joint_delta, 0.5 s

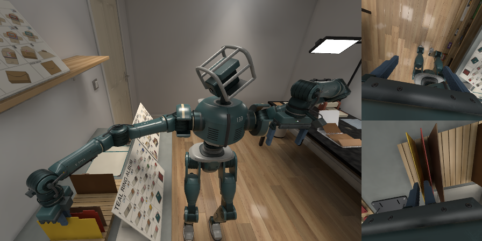R joints 92 69 -91 40 -90 91 -118, 432 -671 1019, 0 1 -100, -100 1 0, 12. L joints 152 42 -111 112 139 -97 64, 313 163 1270, 0 0 -100, 0 -100 0, 110. Torso joints 441. Base. Camera 799 -275 1649, -87 6 -50, 6 100 2

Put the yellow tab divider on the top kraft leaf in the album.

R493501500501503494501488 B500500500
